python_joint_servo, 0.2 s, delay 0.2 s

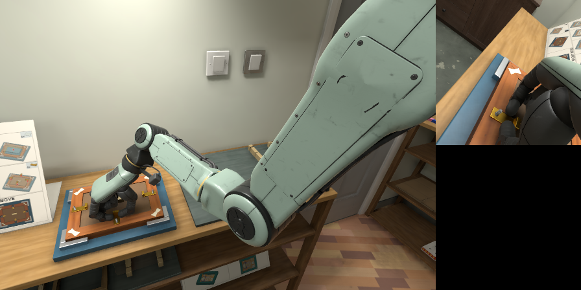R joints -12 14 80 35 -79 -68, 549 228 40, 0 1 -100, 20 98 1, 3, tips 22 39 129, 25 69 131, 8 54 76, -13 52 67. Torso joints 815. Base. Camera 6 258 588, 71 -48 -52, -53 -85 5
arm.servo_j([-0.215, 0.238, 1.400, 0.603, -1.381, -1.190])
arm.gripper.move(0.003)
arm.move_thumb(0.022, 0.039, 0.129)
arm.move_index(0.025, 0.069, 0.131)
arm.move_middle(0.008, 0.054, 0.076)
arm.move_ring(-0.013, 0.052, 0.067)
torso.move(0.815)
base.move(0.000, 0.000, 0.000)

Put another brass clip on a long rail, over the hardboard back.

arm.gripper.move(0.005)
arm.move_index(0.025, 0.070, 0.131)
arm.move_middle(0.008, 0.053, 0.076)
